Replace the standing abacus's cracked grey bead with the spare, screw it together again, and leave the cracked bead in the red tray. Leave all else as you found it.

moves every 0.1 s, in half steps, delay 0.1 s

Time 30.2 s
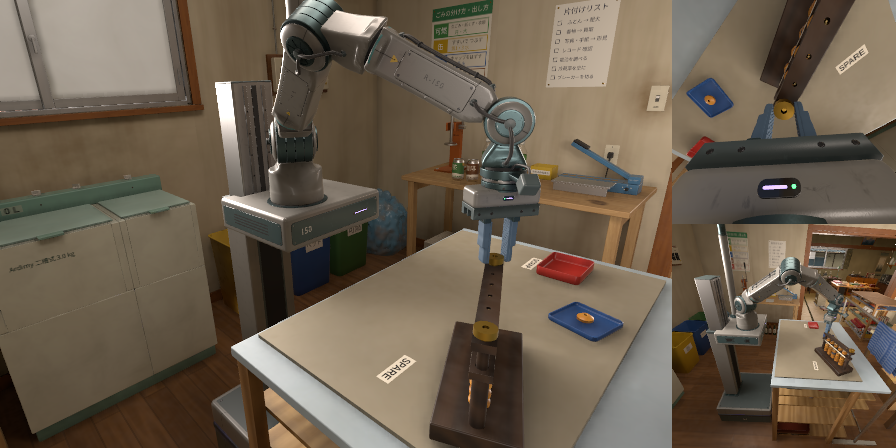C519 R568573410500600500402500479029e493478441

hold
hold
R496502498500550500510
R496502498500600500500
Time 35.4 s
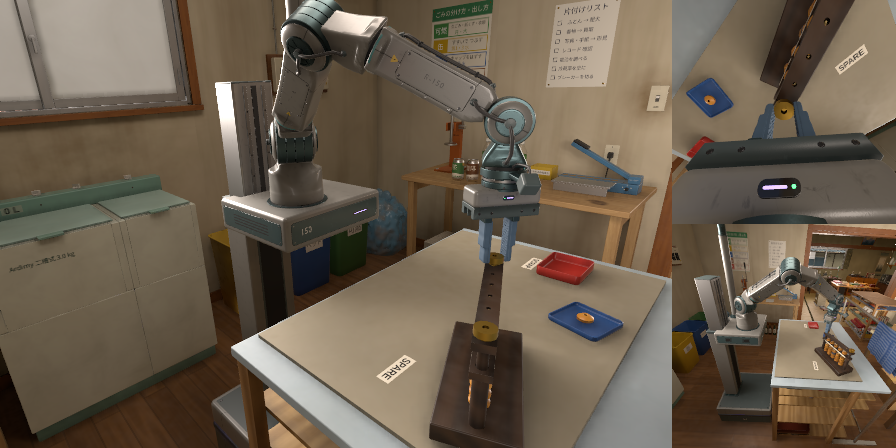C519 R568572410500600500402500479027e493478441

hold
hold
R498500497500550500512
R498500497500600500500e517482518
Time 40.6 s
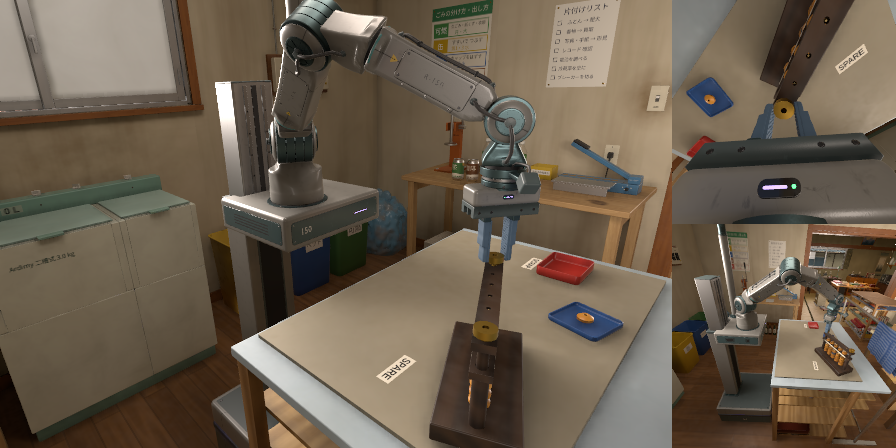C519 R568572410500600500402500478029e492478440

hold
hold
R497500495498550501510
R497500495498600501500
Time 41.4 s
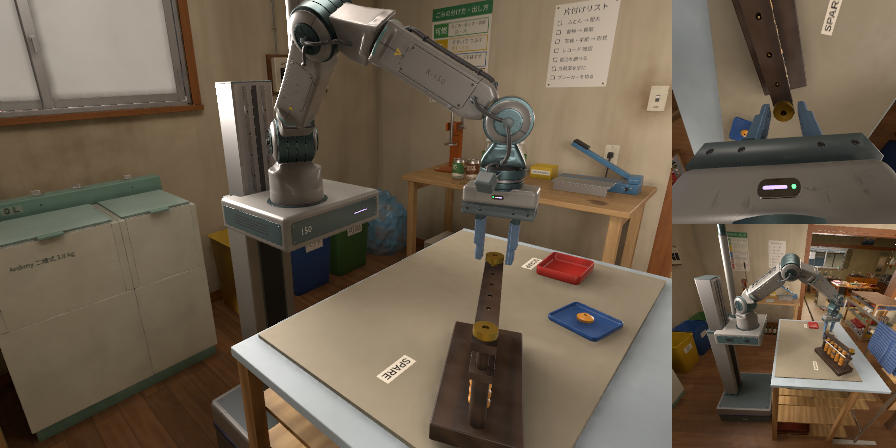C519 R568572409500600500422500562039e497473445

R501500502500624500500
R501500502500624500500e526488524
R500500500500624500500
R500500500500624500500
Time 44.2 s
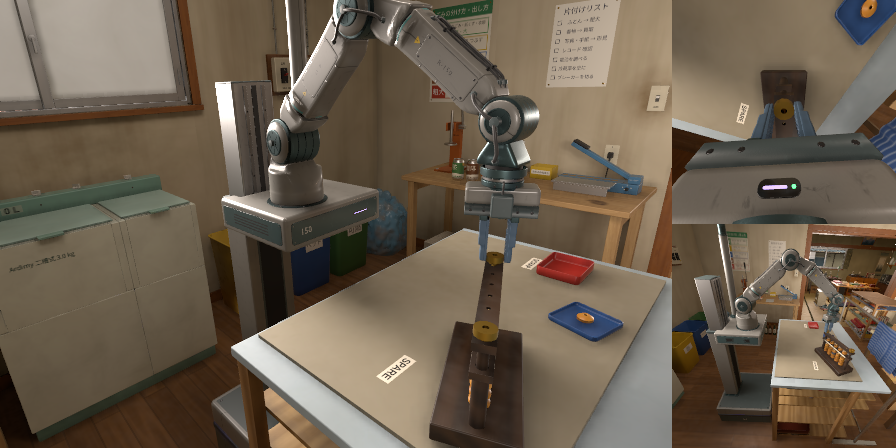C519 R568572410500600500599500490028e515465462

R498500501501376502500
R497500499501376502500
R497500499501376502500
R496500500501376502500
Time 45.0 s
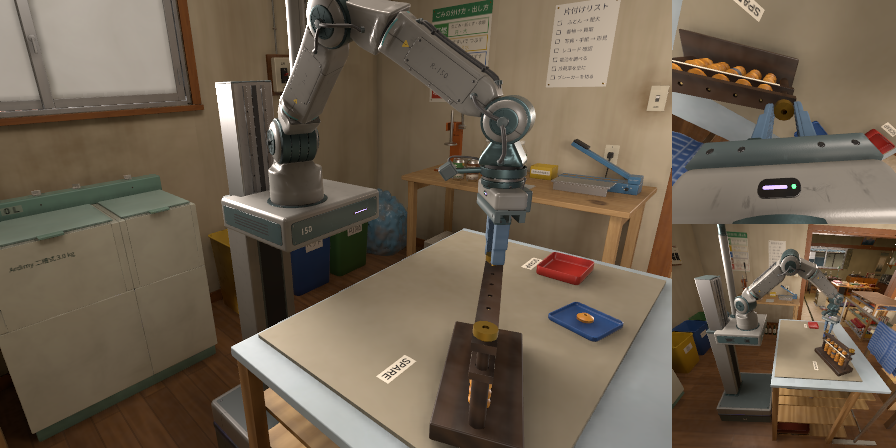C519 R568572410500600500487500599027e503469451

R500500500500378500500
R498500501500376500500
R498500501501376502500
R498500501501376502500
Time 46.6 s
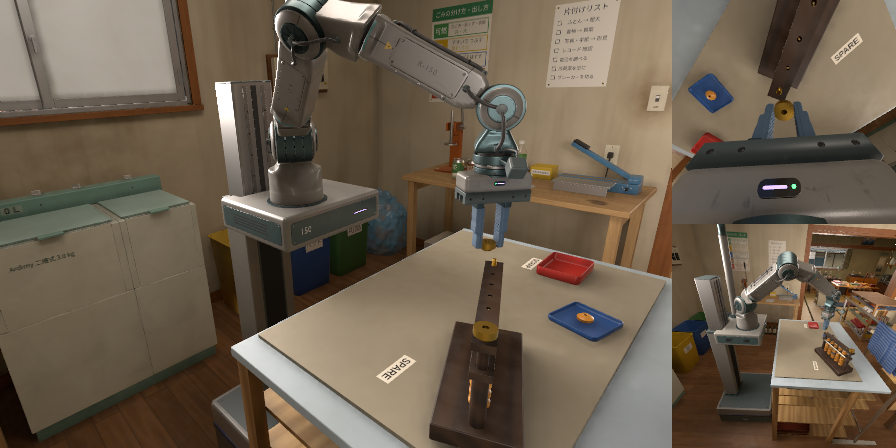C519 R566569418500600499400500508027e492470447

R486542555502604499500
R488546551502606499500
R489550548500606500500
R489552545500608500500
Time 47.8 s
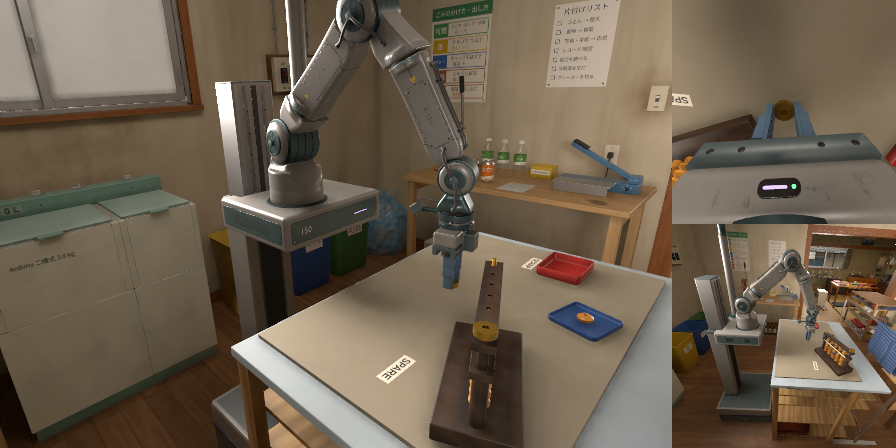C519 R559604443500600500572500570027e522468464

R496560509500550500500
R498548504500522500500
R501530502
R500516500
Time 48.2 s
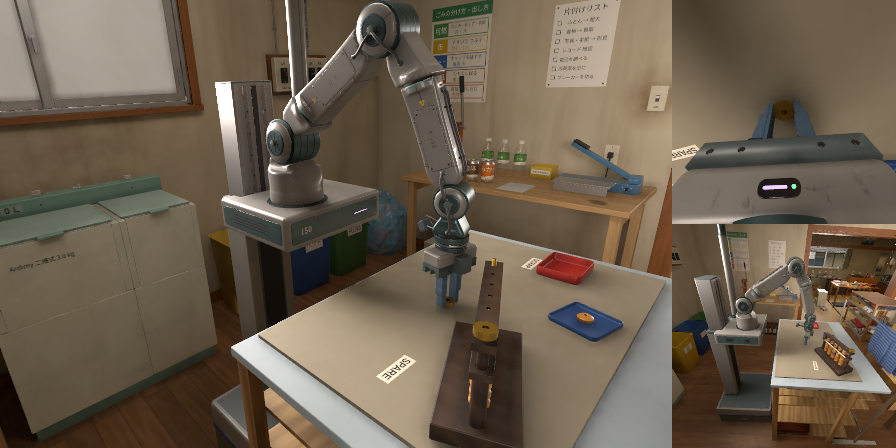C519 R559615444500600501586500551027e529475463

hold
hold
R500502500500500500515
hold
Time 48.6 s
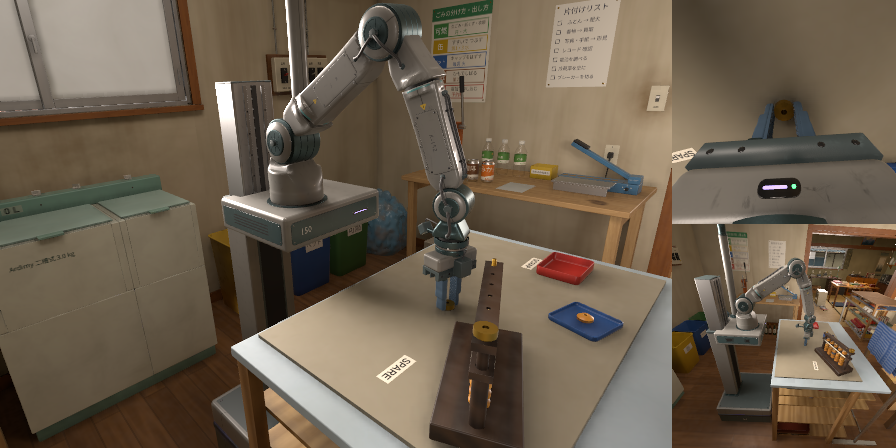C519 R559615444500600500586500551039e529476463

hold
hold
R497488499
R499466498
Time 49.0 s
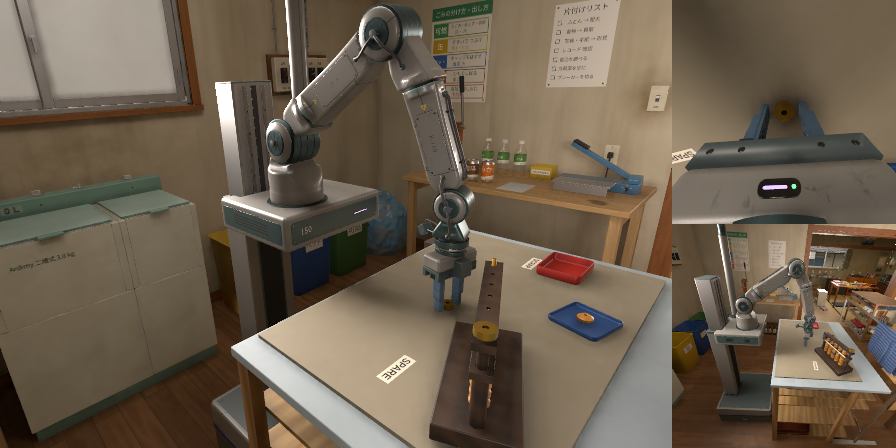C519 R559615444500600500586500551042e529475463

R500438496500510500504e468456516
R498412489500530500500e456442528
R494398478500552500500e455438538
R494396466500574500500e461444541
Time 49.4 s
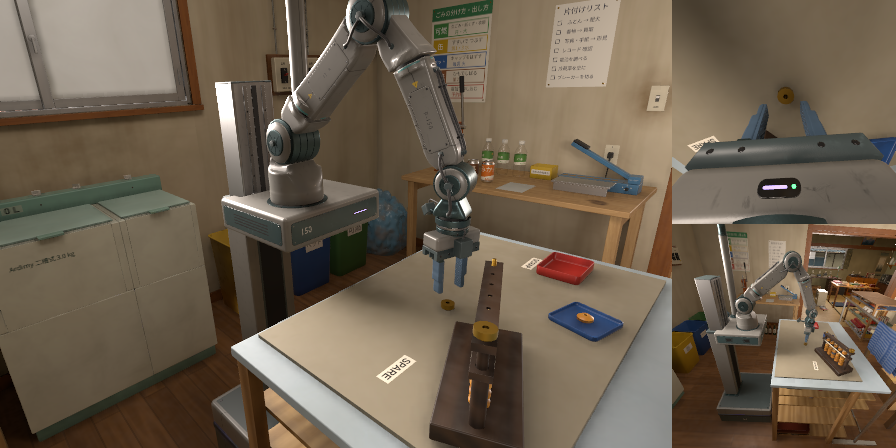C519 R558598442500600500595500533046e521464469

R492404451500590500500
R491410436500596500500
R489420425500598500500
R488428416500598500500
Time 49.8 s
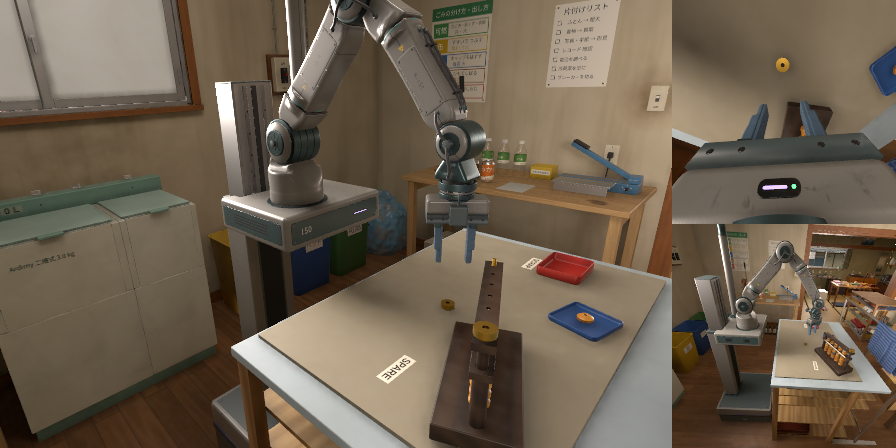C519 R556579429500600500594500466046e516457475

R486440409500596500500
R484448401500596500500
R482456397500596500500
R483464396500598500500
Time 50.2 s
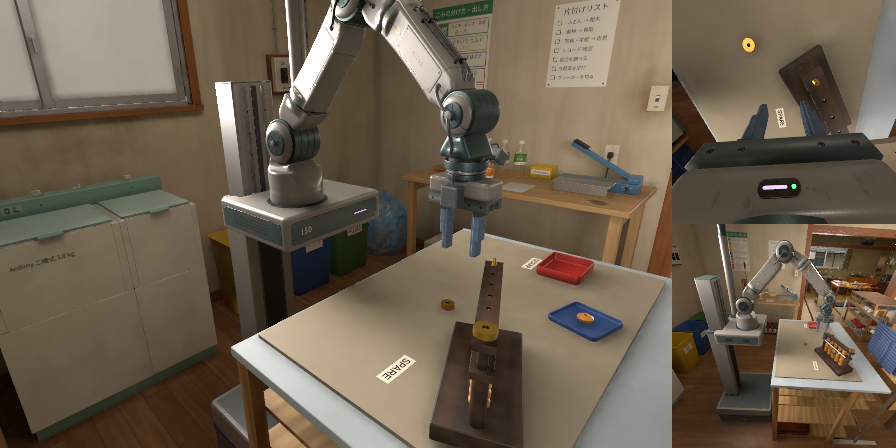C519 R554567409500600500549500413046e517459472

R484472393498598501500
R483478392498596501500
R482484390498596501500
R481490388500598500500
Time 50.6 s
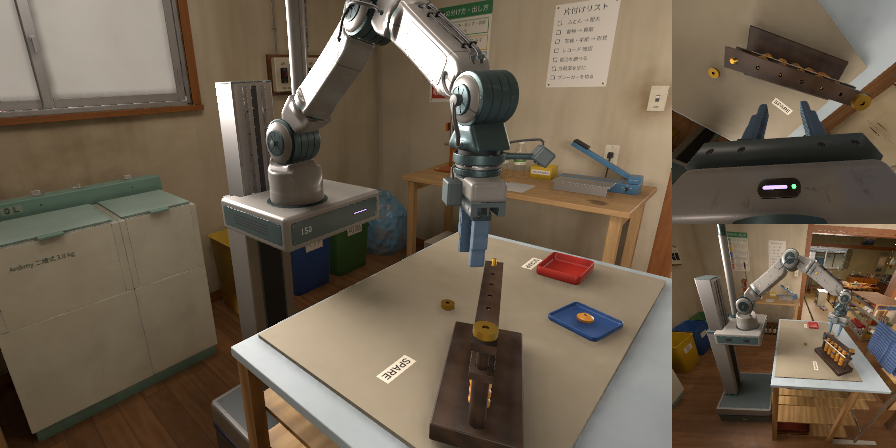C519 R550562386500600500481500402046e522470463

R484496389499590498500
R483502392497576499500
R485508407498554501500
R490514427498530501500
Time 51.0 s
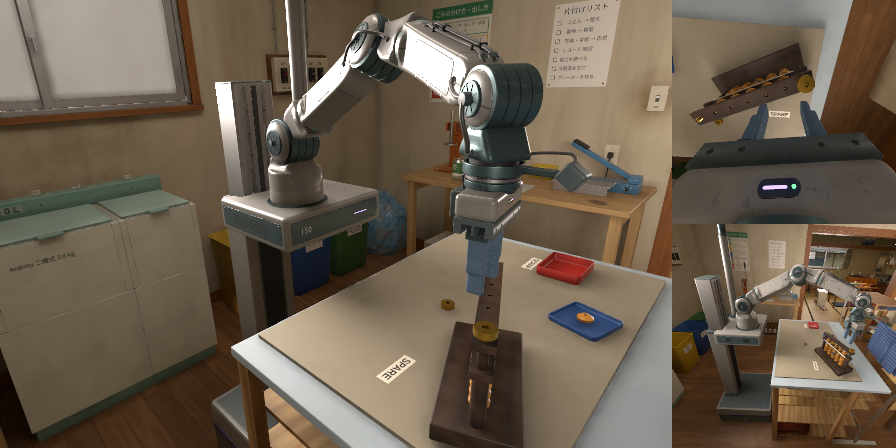C519 R547562364500600500432500427046e522488447

R494518455497512499500
R498516480
R500512496
hold
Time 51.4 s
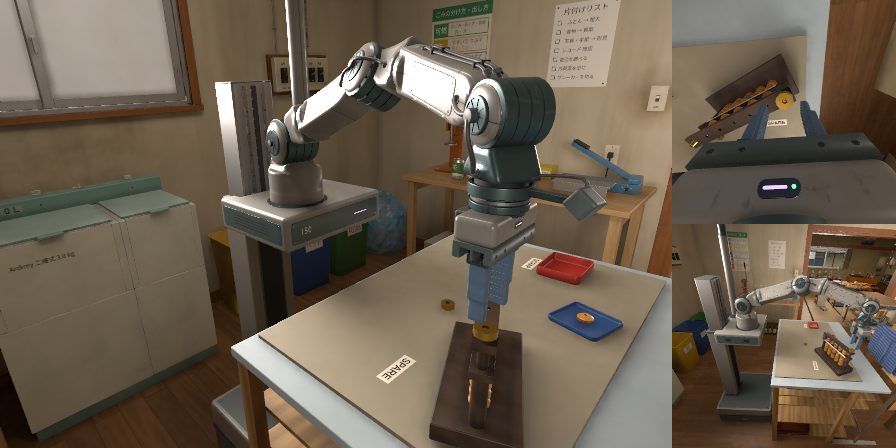C519 R546566358500600500428500431046e520496442

R501502502
R501500502
hold
hold
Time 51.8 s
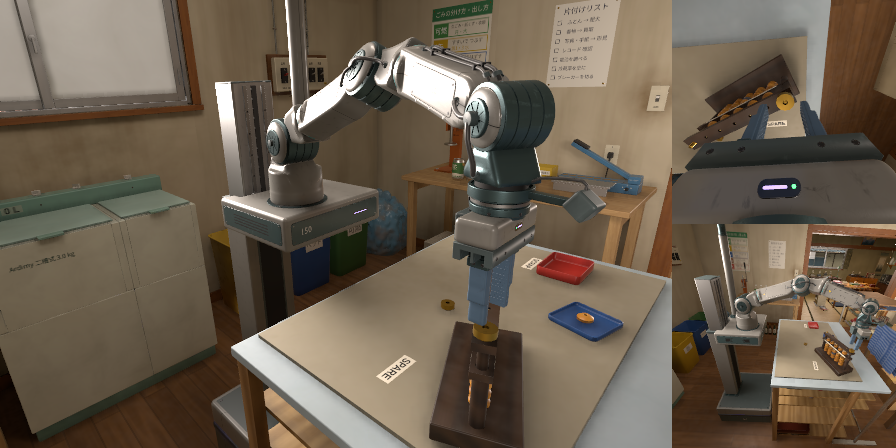C519 R546566359500600499428499430046e521496442

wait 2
R497516499502500499500
R496532498
R496536498
R500528500
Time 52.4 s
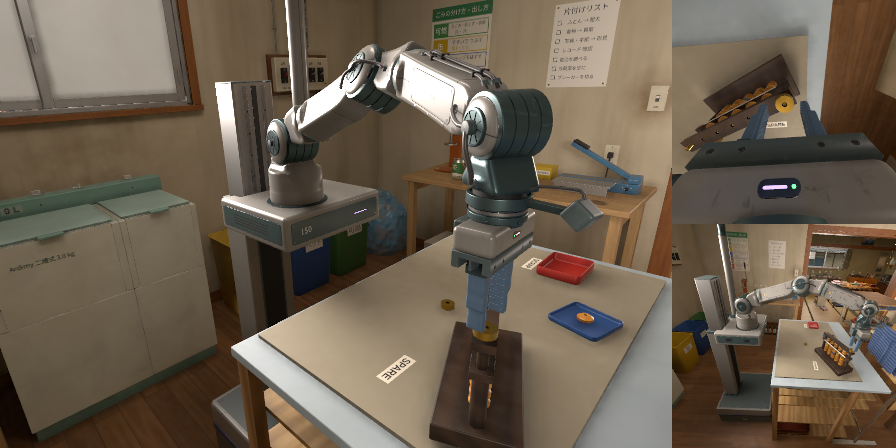C519 R546570358500600500428500430046e520498441

R501516502
R500508500
R500504500
hold
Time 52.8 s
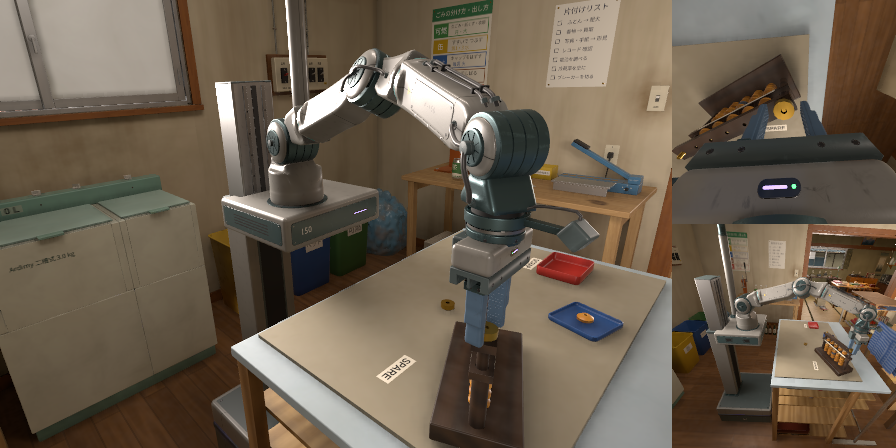C519 R546574358500600500428500430046e521499441

hold
R500498500501500502465
hold
R500500500500500500500
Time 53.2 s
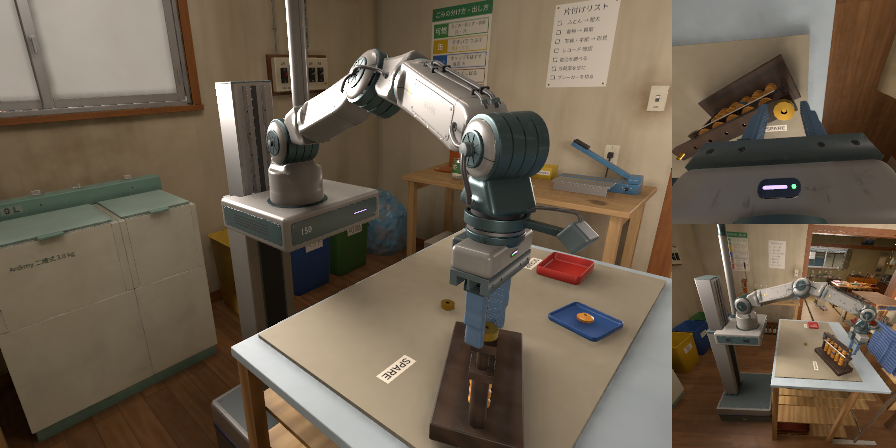C519 R546574358500600500428500430027e521499441

R500500500
hold
hold
R500500500500450500500
R500500500500402500500
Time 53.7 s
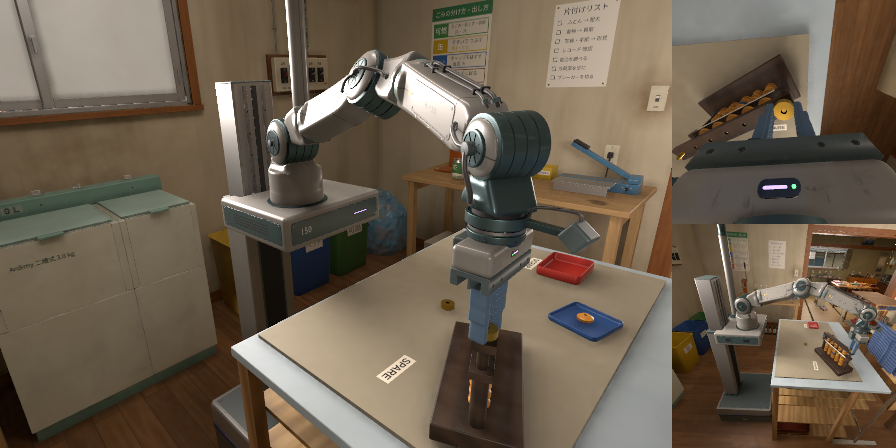C519 R546574358500600500437500422027e520499441

R500500500502380499500
R500500500502378499500
R500500500502378499500
R500500500502378499500
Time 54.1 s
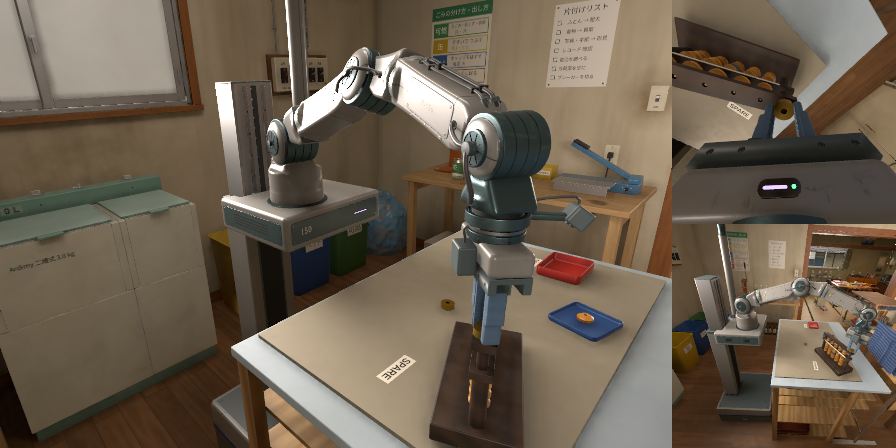C519 R546574358500600500520500402027e517497440

R500500500502378499500
R498500501503378501500
R498500501503378501500
R498500501503378501500
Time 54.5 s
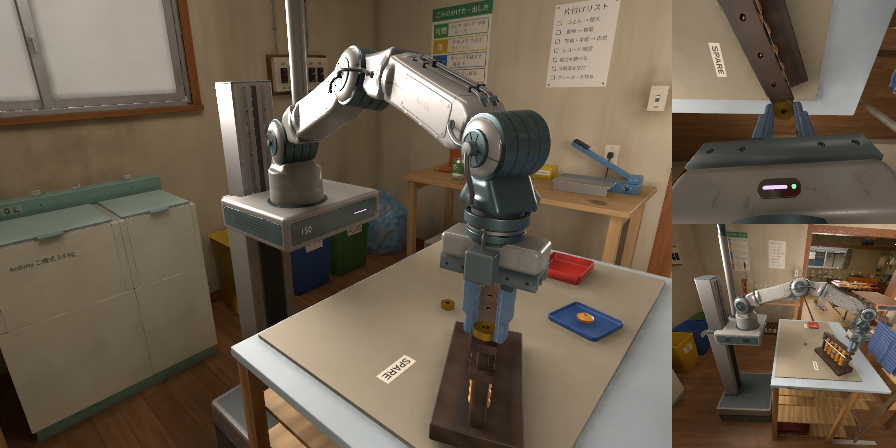C519 R546574358500600500583500444027e515496439

R498500501503378501500
R498500501503378501500
R498500501503378501500
R498500501501378502500
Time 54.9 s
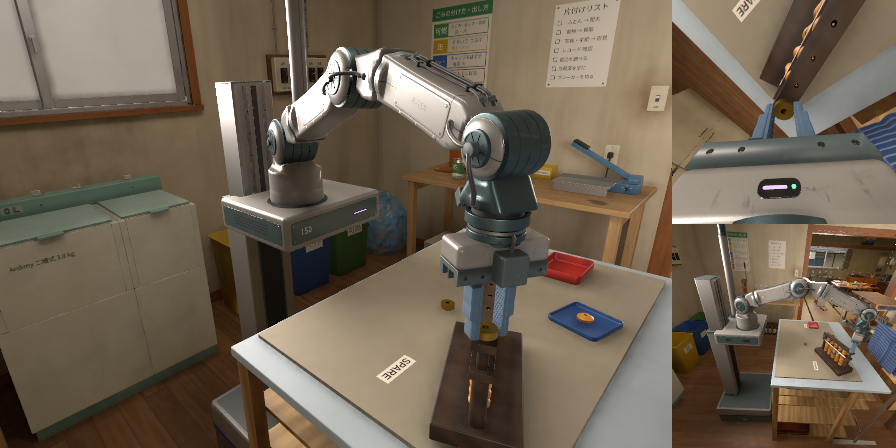C519 R546573358500600500592500539027e511496437

R498500501501378502500
R498500501501378502500
R497500499500378500500
R496500500502378499500
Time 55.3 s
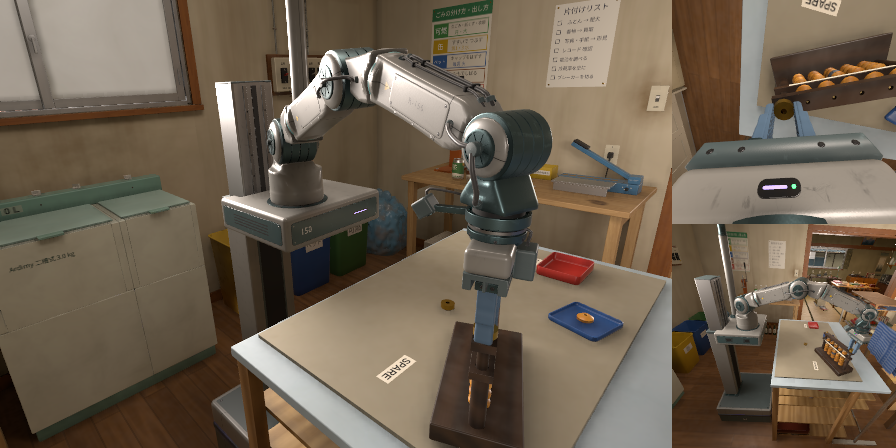C519 R546573358500600500539500592027e508496436

R496500500503378501500
R496500500501378502500
R497500499500378500500
R497500499500378500500
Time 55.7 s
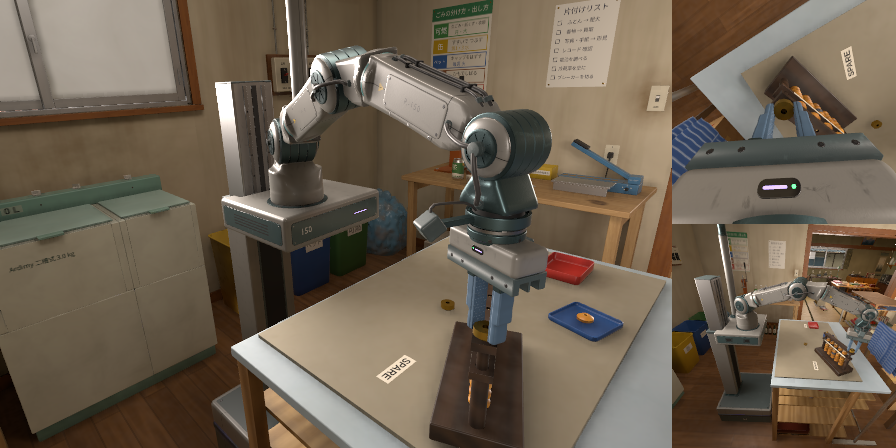C519 R546573358500600500444500583027e504496434

R497500499501378502500
R496500498501378502500
R496500498501378502500
R496500498501386502500
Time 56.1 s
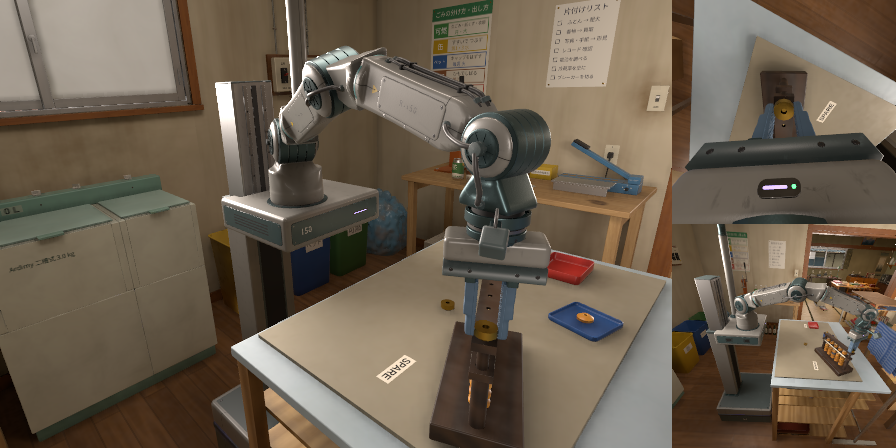C519 R546573358500600500402500520027e502497433

R496500498501428502500
hold
R496500498500496500500
hold
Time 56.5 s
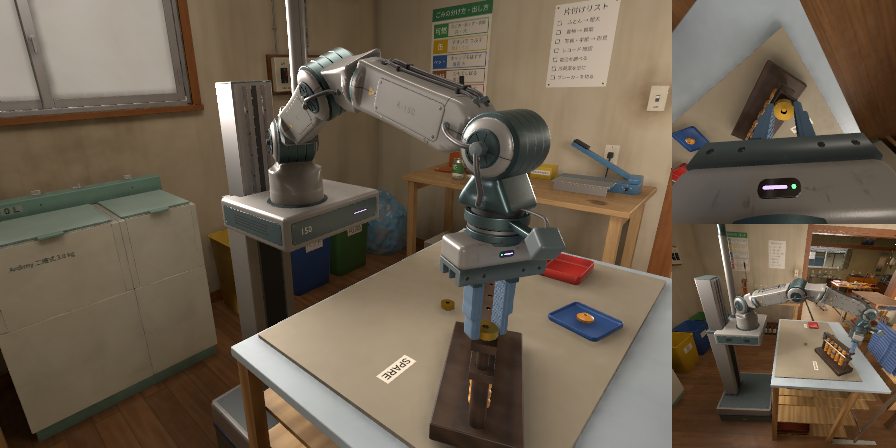C519 R546573358500600500403500477027e500498432

hold
R496500498500552500512
R496500498500602500500
R496500498500624500500
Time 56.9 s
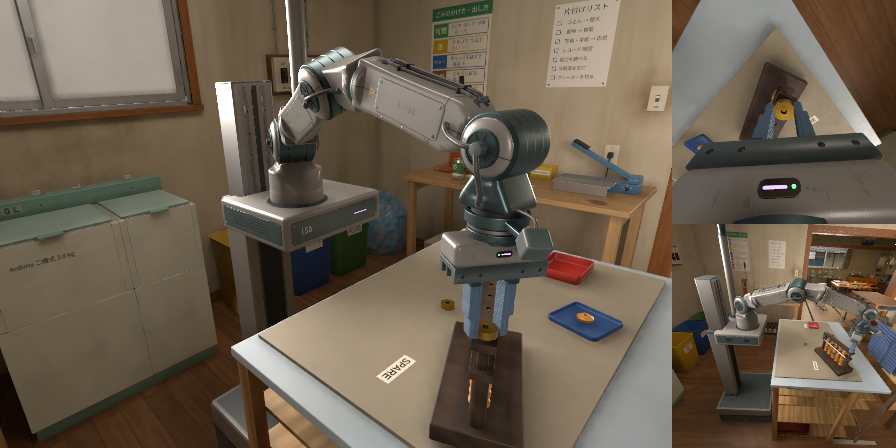C519 R546573358500600500401500510027e501497432

R496500498500626500500
R496500498500628500500
R496500498501628502500
R500500500500626500500
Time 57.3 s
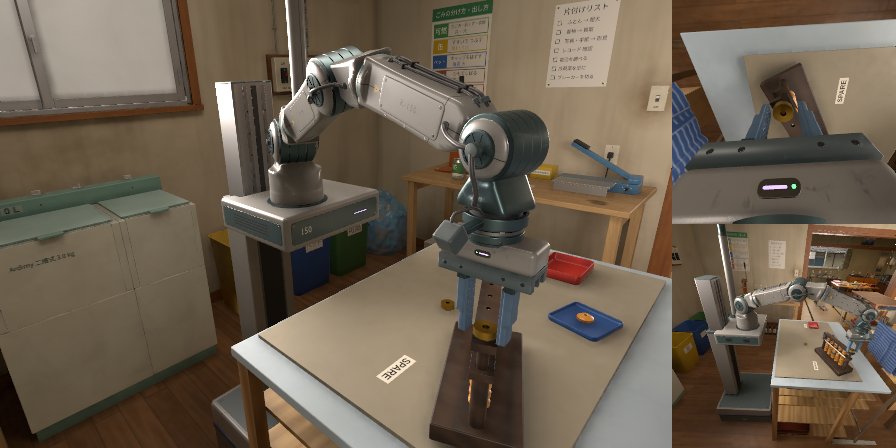C519 R545573358500600501447499585039e504497434

R504500502498624501500
R502498503498624501500
R503498501500624500500
R502500499500624500500
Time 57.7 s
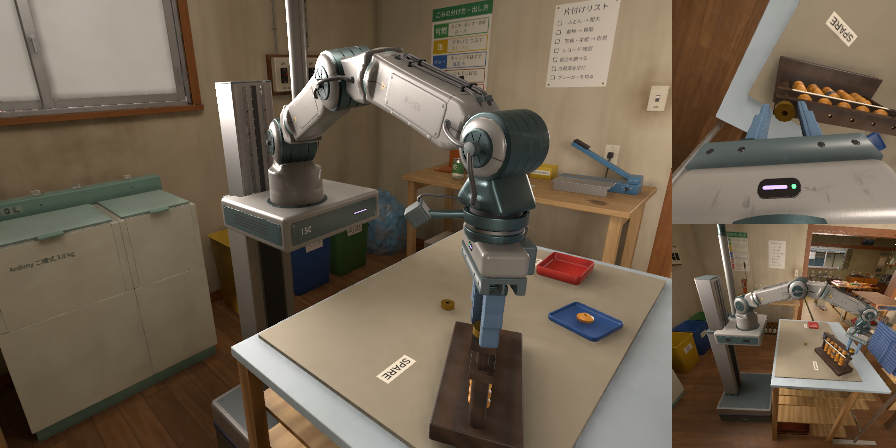C519 R545573358500600500533500594039e508496435

R500502500500624500500
R499500503500624500500
R498500501500624500500
R499500498500624500500
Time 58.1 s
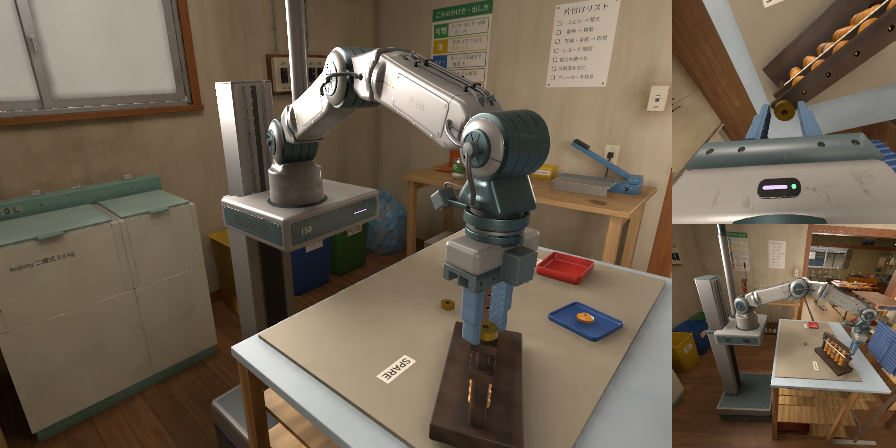C519 R546573358500600500595500533039e511496437

R499500498500624500500
R500500500500624500500
R500500500500624500500
R500500500500624500500
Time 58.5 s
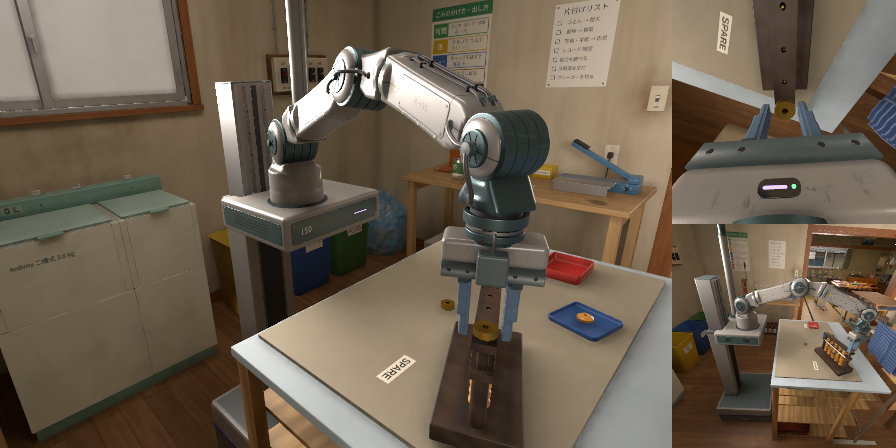C519 R546574358500600501584500446039e514497438

R500498500498624501500
R501500502500624500500
R500500500500624500500
R500500500500622500500
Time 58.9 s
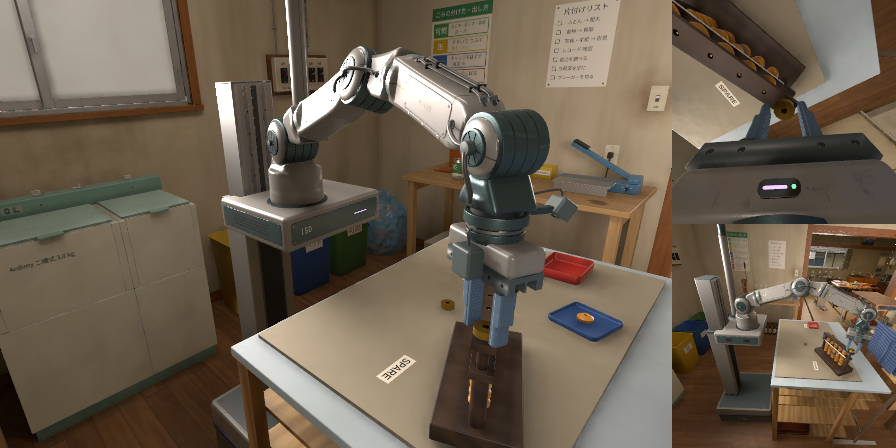C519 R546573358500600500510500401039e518497440

R500500500501606502472
R500500500500524500500
R500500500500434500500
R499500498500386500500
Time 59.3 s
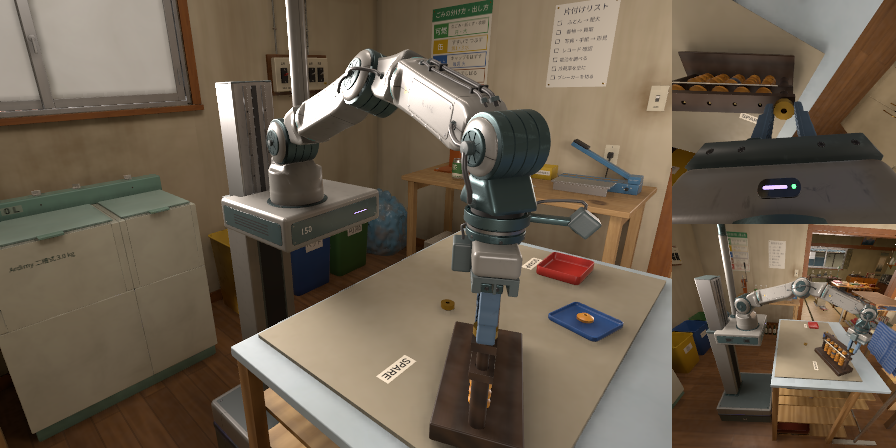C519 R546573358500600501489501401029e518498440

R500500500500376500500
R500500500500376500500
R498500501502376499500
R498500501502376499500
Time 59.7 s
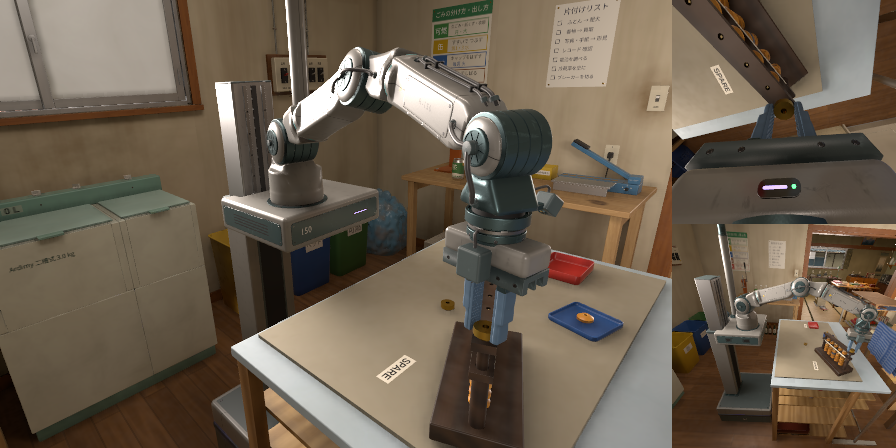C519 R546573358499600500563500422029e516497439

R498500501502376499500
R498500501502376499500
R498500501502376499500
R497500502502376499500
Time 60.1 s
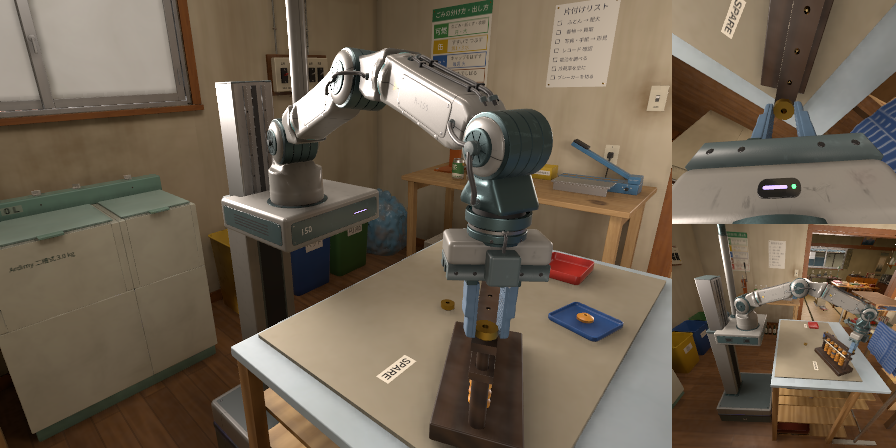C519 R546573358500600500599500512028e512496437

R497500502502376499500
R497500502502376499500
R497500502502376499500
R496500500502376499500
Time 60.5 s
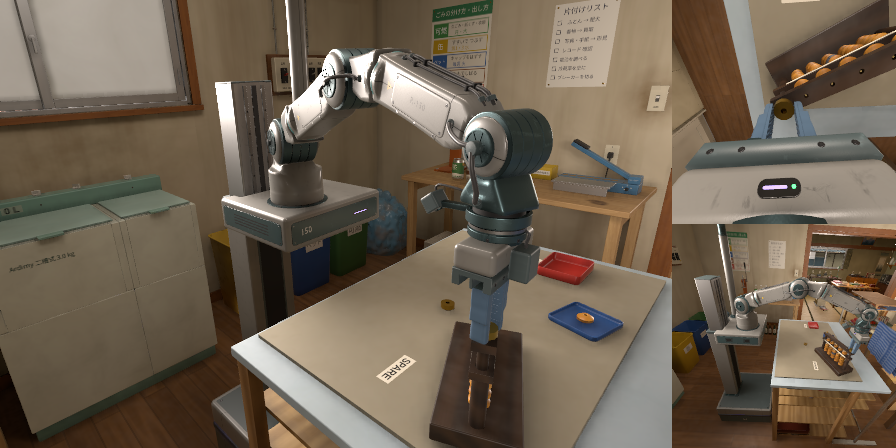C519 R546573358500600500553500585028e509496436

R496500500503376501500
R496500500501376502500
R496500500500376500500
R495500499502376499500
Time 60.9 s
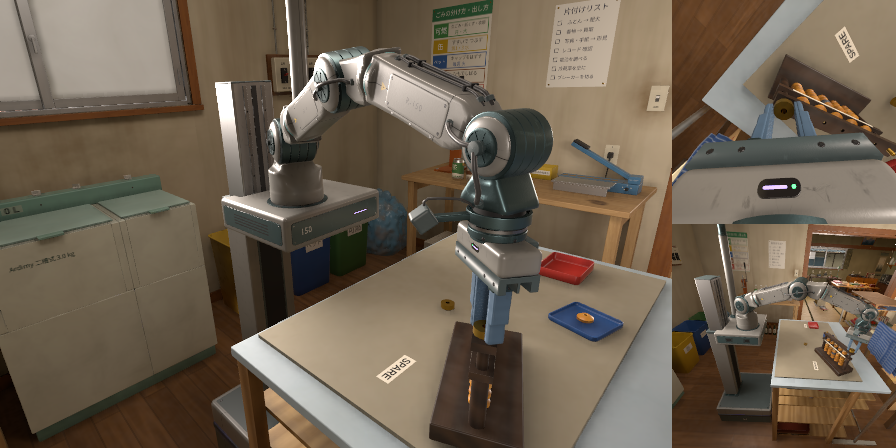C519 R546573358500600500466500594028e505496434

R495500499500376500500
R495500499500376500500
R496500498500376500500
R496500498500376500500
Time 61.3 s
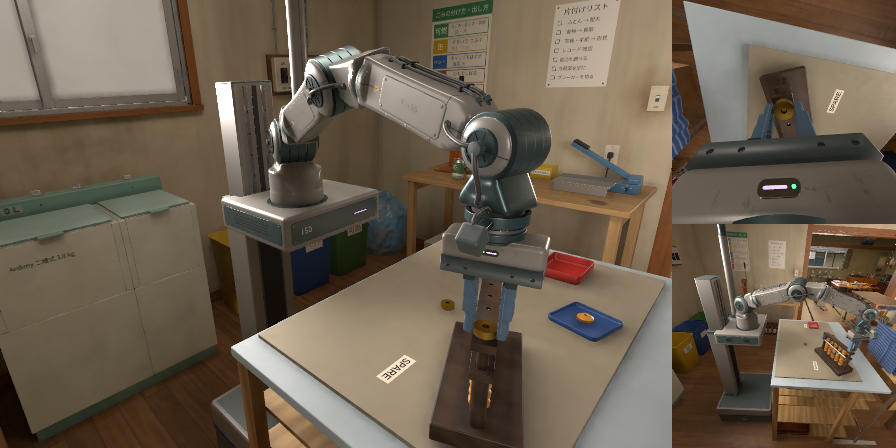C519 R546573359500600501405500532028e502497433

R496500498500384500500
R496500498500426500500
R496500498500472500500
hold
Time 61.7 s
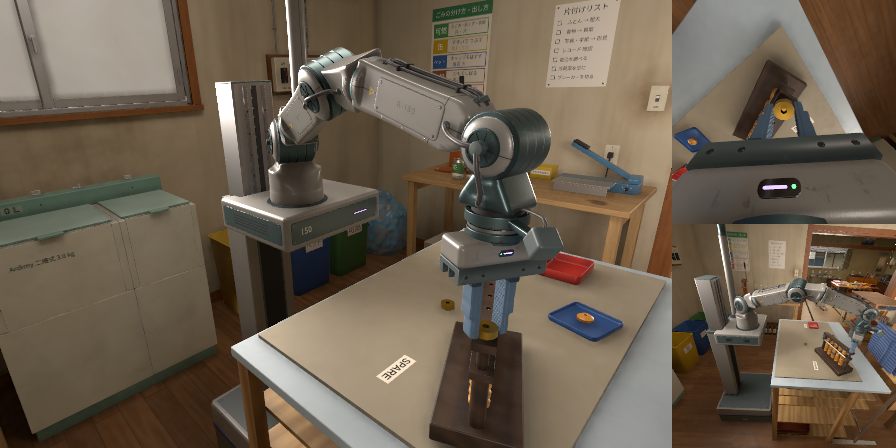C519 R546573359500600501403500477028e500498432

hold
R496500498500550500510
R496500498500600500500
R499500498498624501500
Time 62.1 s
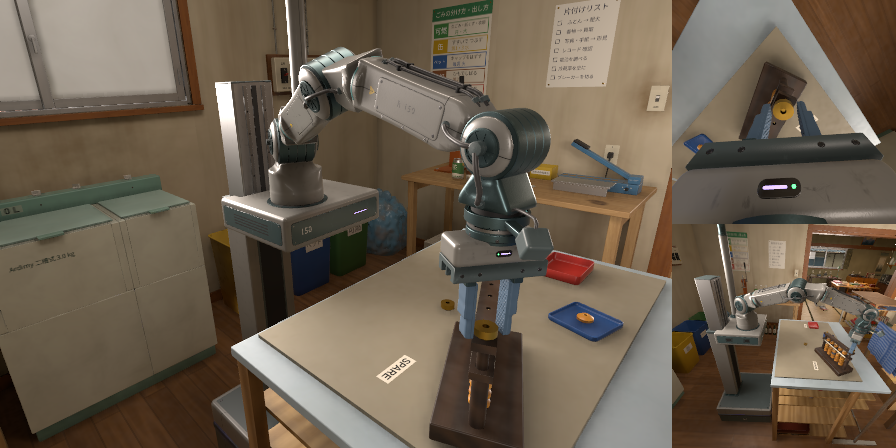C519 R545573358500600501401500511038e501497432

R500500500498626501500
R501500502500624500500
R501500502500624500500
R502498499500624500500
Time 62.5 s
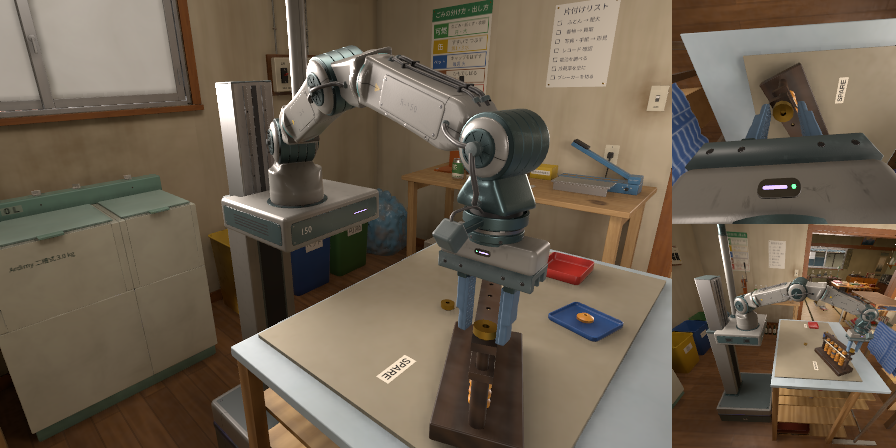C519 R545573358500600501447500585038e504496434

R503498501500624500500
R500500500500624500500
R500500500500624500500
R497500499499624503500
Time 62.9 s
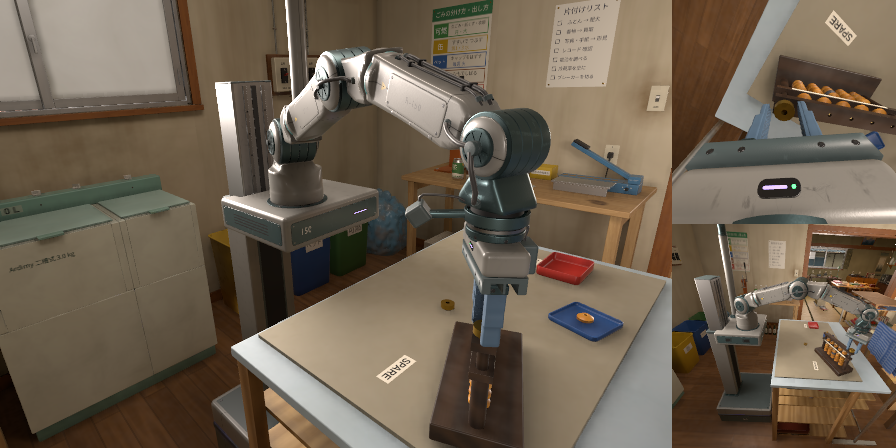C519 R546573358500600501533499594038e508496435

R498500501499624503500
R500500500500624500500
R500500500499624498500
R498500501500624500500
